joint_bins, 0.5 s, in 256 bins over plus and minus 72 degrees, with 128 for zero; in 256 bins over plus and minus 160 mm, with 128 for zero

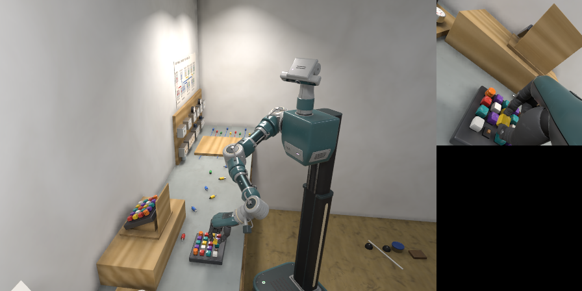R joints 70 -14 -98 65 27 -104 113, 563 163 80, 20 -18 -96, 81 -53 27, 6, tips 15 31 124, 16 60 126, 7 44 66, -10 42 59, -21 41 54. Torso joints 776. Base. Camera 922 1012 866, -37 -85 -39, -92 40 0

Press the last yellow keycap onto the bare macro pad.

128 128 128 128 128 128 128 0 128 128 128 128 128 128 128 128 128 128 128 128 128 128 128 128 128 128 128
